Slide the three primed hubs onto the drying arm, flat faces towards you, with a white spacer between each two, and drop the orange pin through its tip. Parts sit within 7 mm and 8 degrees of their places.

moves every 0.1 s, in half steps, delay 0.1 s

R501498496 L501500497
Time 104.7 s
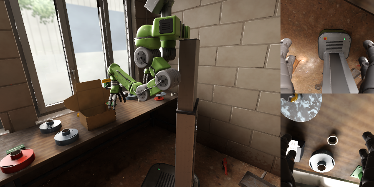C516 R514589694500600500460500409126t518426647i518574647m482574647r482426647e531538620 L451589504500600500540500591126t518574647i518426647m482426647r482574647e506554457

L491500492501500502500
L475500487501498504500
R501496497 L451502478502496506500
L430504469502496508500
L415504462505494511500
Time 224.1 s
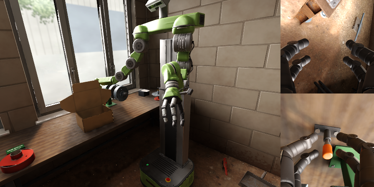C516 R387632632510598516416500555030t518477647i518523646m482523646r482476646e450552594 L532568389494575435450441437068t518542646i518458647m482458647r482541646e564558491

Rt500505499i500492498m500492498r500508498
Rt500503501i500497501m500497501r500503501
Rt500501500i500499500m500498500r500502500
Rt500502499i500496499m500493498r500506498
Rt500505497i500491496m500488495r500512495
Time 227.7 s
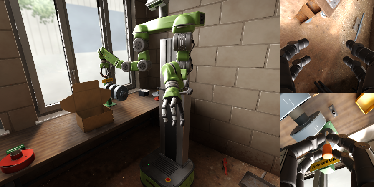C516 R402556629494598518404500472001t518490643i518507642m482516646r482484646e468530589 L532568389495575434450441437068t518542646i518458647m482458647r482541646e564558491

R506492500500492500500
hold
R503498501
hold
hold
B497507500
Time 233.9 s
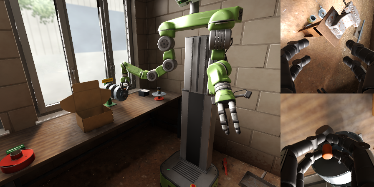C516 R453592612493598517406499466001t518490643i518507642m482516646r482484646e525550569 L581568371494575435449441437068t518542646i518458647m482458647r482541646e613558473

Rt500497501i500504501m500494497r500506498
Rt500491503i500512504m500502500r500498500
Rt500488503i500516504m500507501r500493501
Rt500490502m500508501r500493501
Rr500494501
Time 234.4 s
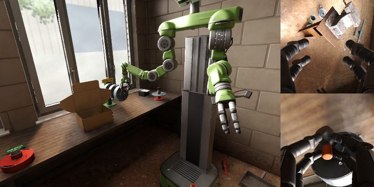C516 R453593612492598517406499466019t518482646i518517645m482518646r482481646e525550568 L581568371494575435449441437068t518542646i518458647m482458647r482541646e613558473

Rr500498500
Rm500501500r500499500
hold
hold
R507484489t500494500i500506500m500506500r500494500
R512470477t500489500i500512500m500511500r500489500
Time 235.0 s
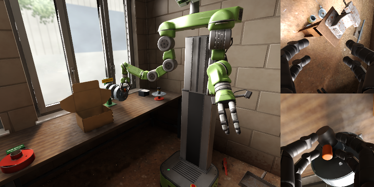C516 R453593612492598517406499466032t518476647i518524646m482524646r482476646e525550568 L581568371494575435449441437068t518542646i518458647m482458647r482541646e613558473

R518460463t500488500i500513500m500512500r500487500
R525454452t500492500r500491500
R532458435m500505500
R538468421
R539478417m500501500
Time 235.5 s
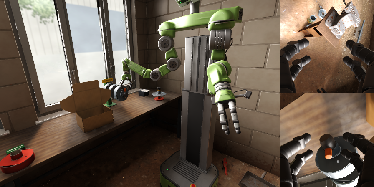C516 R459583599492598518406498466059t518463647i518537646m482537646r482463646e530548564 L581568371494575435449441437068t518542646i518458647m482458647r482541646e613558473

R536484422e545492476
R530490440e538490482 Le501496502
R521494460
R511498480
hold
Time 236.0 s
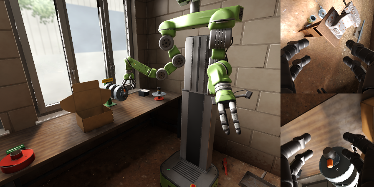C516 R466579583492598518406498466059t518462647i518537646m482537646r482462646e541547558 L581568370494575435449441437068t518542646i518458647m482458647r482541646e613558473

hold
hold
hold
hold
hold
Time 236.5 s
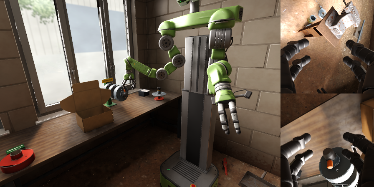C516 R466579582492598517406499466059t518462647i518537646m482537646r482462646e541547558 L581568371494575435449441437068t518542646i518458647m482458647r482541646e613558473

hold
hold
hold
hold
hold
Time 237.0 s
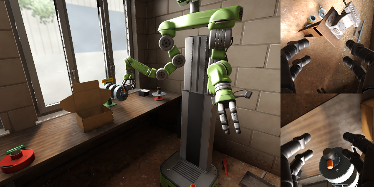C516 R466579582492598517406499466059t518462647i518537646m482537646r482462646e541547558 L581568371494575435449441437068t518542646i518458647m482458647r482541646e613558473

done
